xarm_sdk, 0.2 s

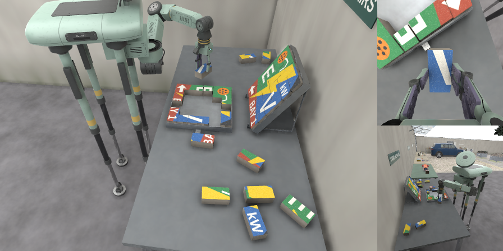R 517 51 112, 0 1 -100, -69 73 0, 51. Base. Camera 287 -1160 858, 8 70 -71, 99 -13 -2
arm.set_servo_cartesian([517.5, 50.5, 112.5, 179.9, 0.4, -136.7])
arm.set_gripper_position(359)
base.move(0.0, 0.0, 0.0)

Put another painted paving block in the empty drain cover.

arm.set_servo_cartesian([507.5, 2.9, 113.5, 180.1, 0.0, -118.0])
arm.set_gripper_position(302)
base.move(-0.1, -0.1, 0.0)
